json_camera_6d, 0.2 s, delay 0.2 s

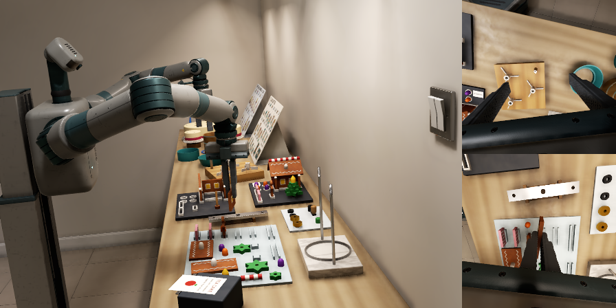R 1 125 1694, 9 97 23, 98 -5 -18, 7. L -116 -122 2359, 8 97 23, -40 -18 90, 128. Base. Camera 643, -8 -97 -23
{"right": {"position": [0.001, 0.125, 1.694], "rotation": [0.165, -0.239, 0.957, 0.982, -0.045, -0.181], "gripper": 0.007}, "left": {"position": [-0.116, -0.122, 2.359], "rotation": [-0.915, 0.163, -0.369, -0.395, -0.179, 0.901], "gripper": 0.128}, "base": [0.000, 0.000, 0.000]}

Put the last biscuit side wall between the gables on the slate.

{"right": {"position": [-0.019, 0.086, 1.762], "rotation": [0.476, -0.236, 0.847, 0.875, 0.036, -0.482], "gripper": 0.008}, "left": {"position": [-0.116, -0.122, 2.359], "rotation": [-0.915, 0.163, -0.369, -0.395, -0.179, 0.901], "gripper": 0.128}, "base": [0.000, 0.000, 0.000]}
